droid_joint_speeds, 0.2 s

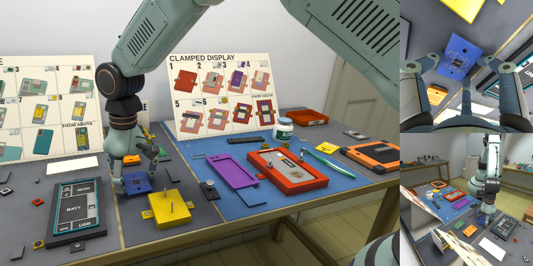R joints 10 39 87 3 44 -55, 535 -102 15, 1 0 -100, 73 68 1, 63, tips 0 -56 147, 27 16 147, -26 16 147. Torso joints 243. Camera 210 358 393, 28 -87 -41, -95 -32 4

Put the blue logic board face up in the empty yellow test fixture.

[0.00, 0.00, 0.00, 0.00, 0.00, 0.00, 0.67, 0.000, 0.024, 0.001, -0.004, -0.011, -0.005, 0.000, 0.000, 0.000, 0.000]
